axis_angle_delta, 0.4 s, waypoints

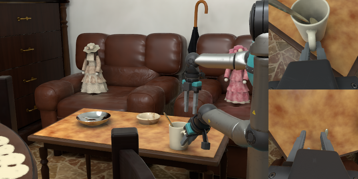R 367 -442 544, 4 1 -100, 91 -41 4, 36. L 318 -170 497, 47 -55 -69, -76 -65 0, 14. Camera -9 1113 1007, 38 -90 -22, -93 -38 -3

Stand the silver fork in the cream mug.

right position: 1.0 -8.5 -4.5; rotation: -0.89 0.45 0.10 23.6
left position: 0.0 0.0 0.0; rotation: -0.33 0.94 0.07 0.1; gripper: 0.1
